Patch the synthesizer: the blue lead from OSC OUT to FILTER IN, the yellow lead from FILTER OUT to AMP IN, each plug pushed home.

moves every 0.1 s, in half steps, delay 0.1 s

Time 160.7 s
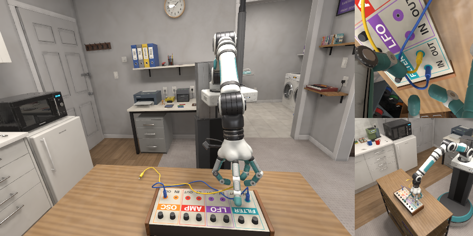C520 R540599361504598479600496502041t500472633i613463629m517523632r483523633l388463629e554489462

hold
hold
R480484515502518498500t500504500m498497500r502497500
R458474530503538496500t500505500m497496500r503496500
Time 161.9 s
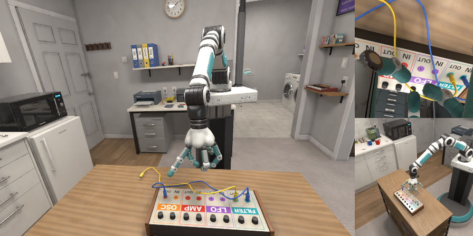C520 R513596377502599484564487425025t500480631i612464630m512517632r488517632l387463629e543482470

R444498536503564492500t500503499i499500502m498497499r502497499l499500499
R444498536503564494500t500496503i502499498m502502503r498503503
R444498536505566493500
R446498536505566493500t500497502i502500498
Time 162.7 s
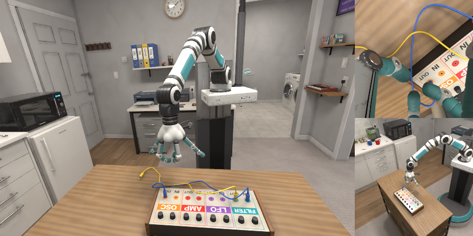C520 R486596394500600490463491408024t500480632i610464632m512516633r488516633l392465634e530482476

R446498536503564496500
R447498537503564496500l497499497
R445498538503566496500
R445498538504566497500
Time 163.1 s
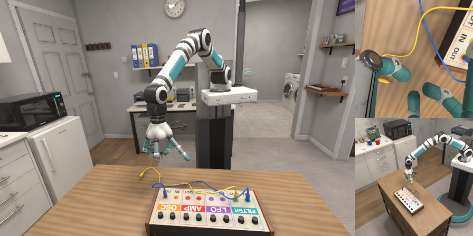C520 R475596400500600493427495432024t500480632i610464632m512516633r488516633l389464631e526483478

R443502538504564497500
R443508538504564497500
R447526537504564497500
R452542533502564498500
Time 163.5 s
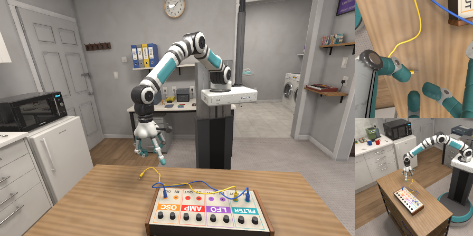C520 R462597408500600496403499476024t500480632i610464632m512516633r488516633l387464629e520487480

R461560525502564498500i504498496
R468572520504562499500
R476574517504556499500i503499497
R482568515502544500500i500500499
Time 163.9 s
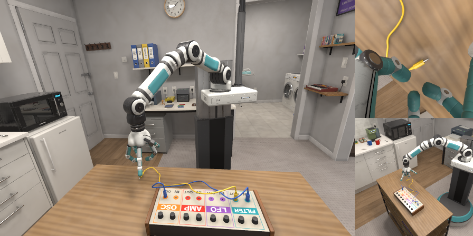C520 R452610414500600499403501525024t500480632i613463629m512516633r488516633l387464629e513497479

R486556514500526500500
R489544512
R495524507i501500500
Ri500500501
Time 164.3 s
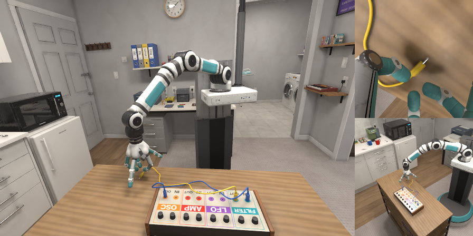C520 R448624417501600500411501546024t500480632i612464629m512516633r488516633l387464629e509507478

Ri500500501
hold
hold
hold
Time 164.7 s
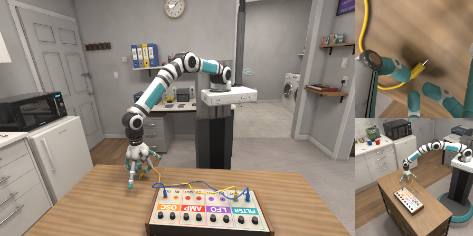C520 R448625417501600500411501545024t500480632i612464630m512516633r488516633l387464629e508507478

R502512500500490502500
R502524500500482502500
R502526500500486502500
R502518500
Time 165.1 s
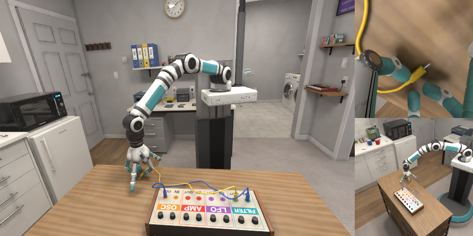C520 R448628417500600500408500539024t500480632i611464631m512516633r488516633l387464629e508510477

R502508502
hold
hold
hold
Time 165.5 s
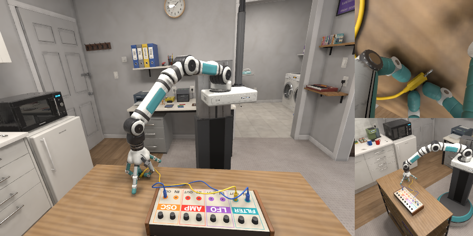C520 R448631416499600500407499537024t500480632i611464631m512516633r488516633l387464629e508511477

hold
Rt500503500m498497500r502497500
Rt500505500m497496500r503496500
Rt500505500m497496500r503496500
Rt500505500m497496500r503496500
Rt500505500m497496500r503496500
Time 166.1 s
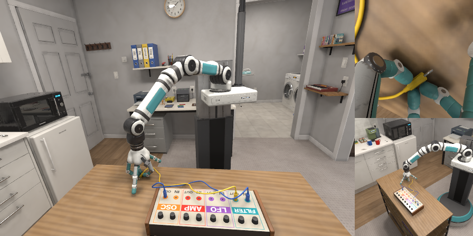C520 R448630416499600500407499537015t500484632i611464631m509512633r491513633l387464629e508511477

Rt500505500m497496500r503496500
Rt500500499m499499499r501499499
Rt500505495i500500499m496495495r504495495l502500502
Rt500511490i497501502m493491490r507490490l506502505
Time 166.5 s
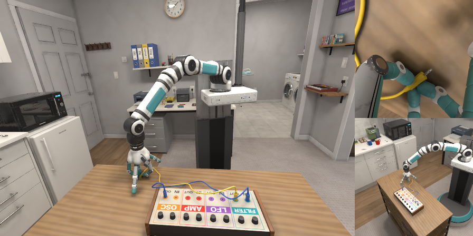C520 R448630416499600500407499537010t500486633i611464631m508510633r492511634l387464629e508511477

Rt500515487i495502505m491489488r509488488
Ri495502504r508489489l506502505
Rt500514489i495502504m492489490l506502505
Ri494502504l506502505
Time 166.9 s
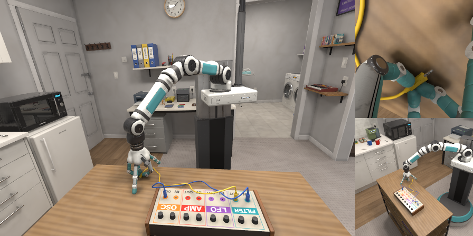C520 R448630416499600500407499537007t500488631i606466636m507509632r493510632l394466635e508511477

Ri494502505l506502504
Ri494502504r508488490l506502504
R503494504i494502504l506502504
R503486504i494502504l507502504
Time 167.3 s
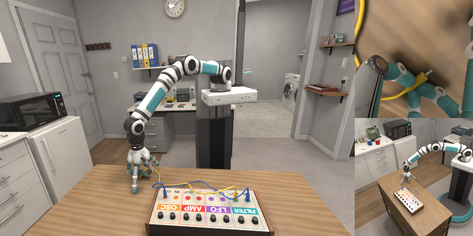C520 R448630416499600500407500537007t500488632i603467638m507509632r493510632l402468641e508511477

R502478502i493502504l505501503
R502468502i493502504
R502458502i494502503l503501501
R500454502i494502503l501501501
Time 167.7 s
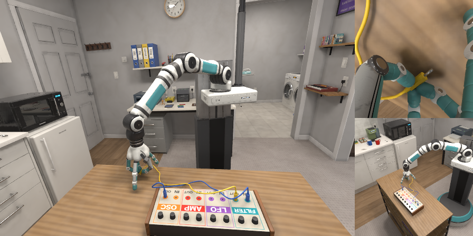C520 R448625416499600500407499537007t500488632i595469642m507509632r493510632l407469644e509508478

R502458502
R502470502i496501502l502501501
R502486502l500500499
hold
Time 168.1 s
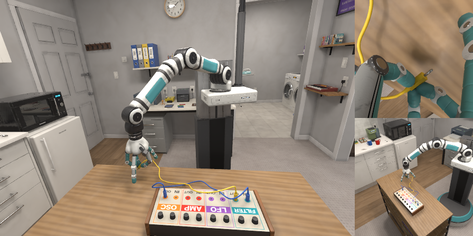C520 R448618416499600500407499537007t500488632i590471645m507509632r493510632l409471645e510503479

Rr507488489l501500500
hold
Ri510497494r497505499l490497494
Ri512496493l488496493
Ri512496493m493488489r496506501l489496493
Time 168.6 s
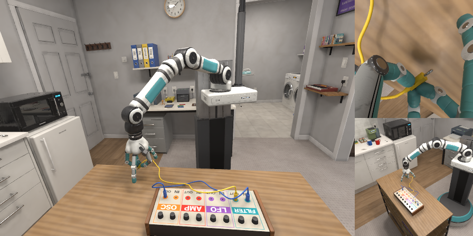C520 R448618416499600500407499537007t500489631i591470644m506510632r492511632l408470643e510503479

Rt500511490i510497493m495486489r493510506l491497493
Ri508497493r493510506l493498494
Ri507498494m496485489r493510505l493498494
Ri507498494r492510505l494498495
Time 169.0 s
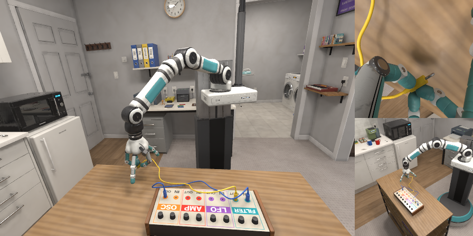C520 R448618416499600500407499537015t500491631i605466635m504512632r485521636l394466635e510503479

Rr492510504
Rm497485489r492511504
Rr492511503
Rr492511502
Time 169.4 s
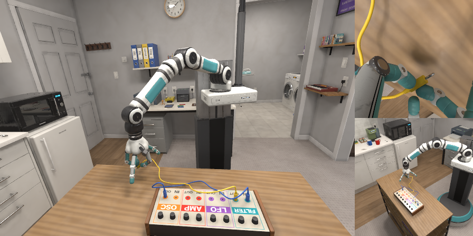C520 R448618416499600500407499537026t500491631i611464630m504512632r475534642l389464630e510503479

Rr492512502
hold
hold
Rr494508501
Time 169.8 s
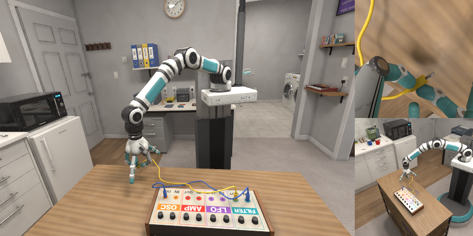C520 R448618416499600500407499537036t500490631i611464630m505511632r467546644l389464630e510503479

Rr493509500
Rr491512499
Rr491512498
Rr491512497
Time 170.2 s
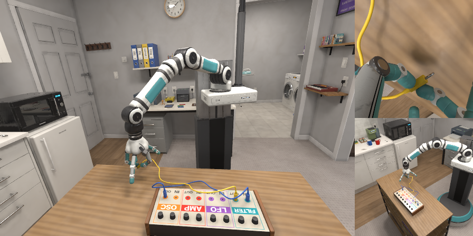C520 R448618416499600500407499537044t500490631i611464630m505511632r460555645l389464630e510503479

Rr491512497
Rr491512496
Rr492511496
Rr493509496
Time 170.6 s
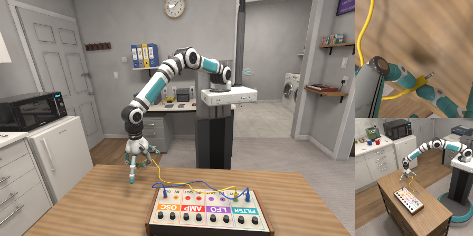C520 R448618416499600500407499537056t500490631i611464630m505511632r449570642l389464630e510503479

Rr495507497
hold
hold
hold
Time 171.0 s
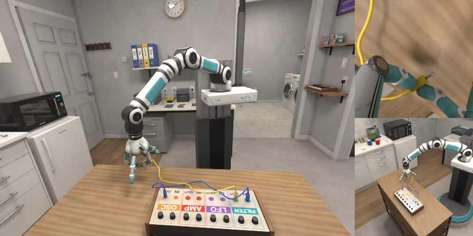C520 R448618416499600500407499537063t500491630i611464630m505512632r442580638l389464630e510503479

hold
hold
hold
R508470499r497504499
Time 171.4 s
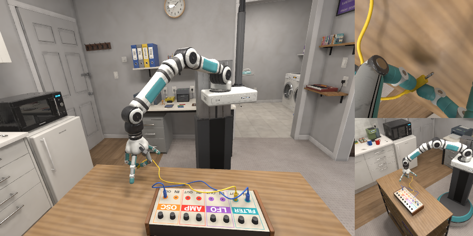C520 R448618416499600500407499537064t500492630i611464630m505512632r442580637l389464630e510503479

R515442494
R523424489500496500500r497504499
R529422488500488500500r497504498
R536430481498468500500r497504497
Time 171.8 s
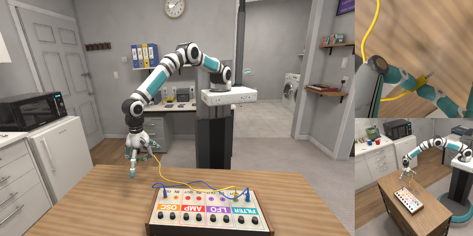C520 R451608415499600500407499536067t500492630i611464630m505512632r439584636l389464630e513496480

R547448475496448501500r497504497
R553468473496438503500
R553484473497436504500
R551494473496438503500
